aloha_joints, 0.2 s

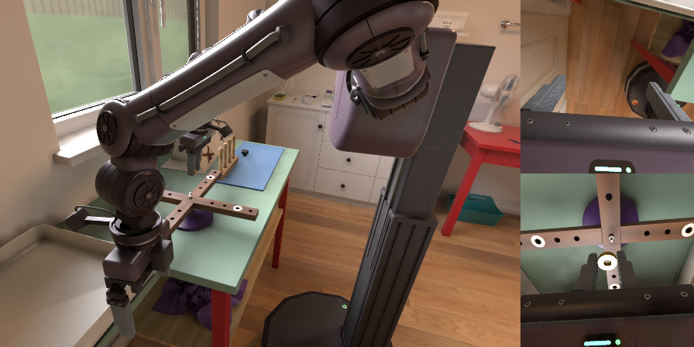R joints 102 2 -113 82 -69 8 -5, 505 33 172, 12 -2 -99, 9 100 -1, 25. L joints -38 118 8 100 -54 16 117, 424 464 155, 0 0 -100, 0 -100 0, 110. Torso joints 770. Base. Camera 212 782 568, 11 -89 -45, -98 -16 7
[-0.656, 2.061, 0.145, 1.745, -0.947, 0.283, 2.037, 1.00, 1.787, 0.037, -1.977, 1.429, -1.198, 0.148, -0.083, 0.23, 0.770, 0.000, 0.000, 0.000]

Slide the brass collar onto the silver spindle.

[-0.652, 2.061, 0.145, 1.748, -0.950, 0.282, 2.040, 1.00, 1.756, 0.005, -1.995, 1.377, -1.174, 0.136, -0.096, 0.00, 0.770, 0.000, 0.000, 0.000]
